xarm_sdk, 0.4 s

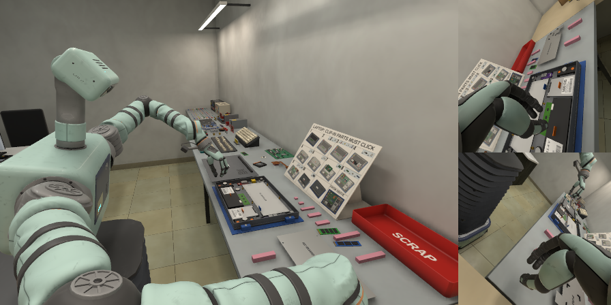R 485 -368 72, 1 1 -100, 0 100 1, 18, tips 13 24 104, 18 54 105, 3 55 105. L 493 212 137, 9 -1 -100, -75 66 -8, 13, tips 12 -27 104, 18 -53 106, 3 -52 105. Base. Camera 302 -684 534, 24 92 -32, 96 -26 -3
right.set_servo_cartesian([484.7, -367.6, 71.8, 179.6, 0.3, 179.7])
right.set_gripper_position(189)
right.move_thumb(12.8, 23.8, 104.1)
right.move_index(18.0, 54.0, 105.0)
right.move_middle(3.5, 54.7, 105.0)
left.set_servo_cartesian([492.8, 212.3, 137.1, -175.5, 3.0, -131.0])
left.set_gripper_position(135)
left.move_thumb(12.4, -26.8, 104.4)
left.move_index(18.0, -52.6, 105.5)
left.move_middle(3.1, -51.8, 105.1)
base.move(0.0, 0.0, 0.0)

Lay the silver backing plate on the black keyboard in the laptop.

right.set_servo_cartesian([484.6, -368.0, 71.4, 179.8, 0.3, 179.7])
right.set_gripper_position(192)
right.move_thumb(12.9, 23.6, 104.2)
right.move_index(18.0, 54.2, 105.0)
right.move_middle(3.5, 54.7, 104.9)
left.set_servo_cartesian([454.7, 248.4, 162.2, -179.4, 0.9, -144.7])
left.move_thumb(12.3, -26.2, 104.4)
left.move_middle(3.1, -52.1, 104.3)
